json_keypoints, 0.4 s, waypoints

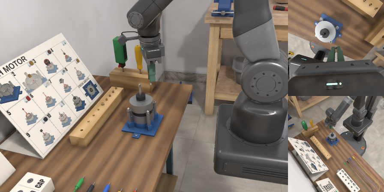R 397 -97 164, 0 -1 -100, 46 -89 1, 7. Camera 178 674 579, 27 -81 -52, -96 -27 -7
{"arm": {"points": [396.6, -95.9, 283.5, 390.9, -84.5, 163.4, 403.4, -108.7, 163.6]}}

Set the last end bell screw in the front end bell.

{"arm": {"points": [380.3, -78.2, 244.7, 376.1, -69.2, 124.7, 384.2, -88.0, 124.7]}}
